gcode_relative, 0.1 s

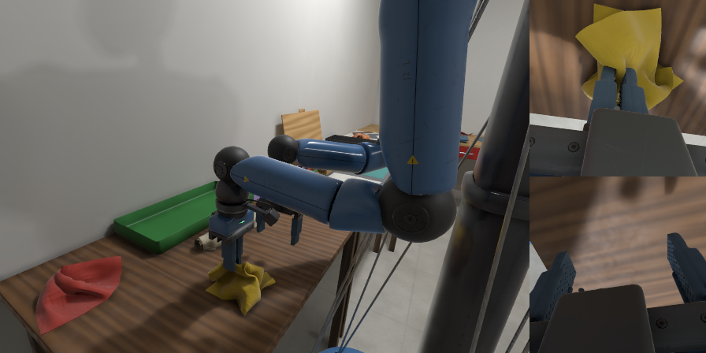R 308 54 82, 0 0 -100, 100 0 0, 94. L 327 219 77, -1 1 -100, 0 -100 -1, 9. Base. Camera -2 626 456, 50 -80 -32, -84 -54 4

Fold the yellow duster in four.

T2 G91 G1 X0.3 Y0.2 Z4.5 A0.0 B0.0 C0.0 S4.3
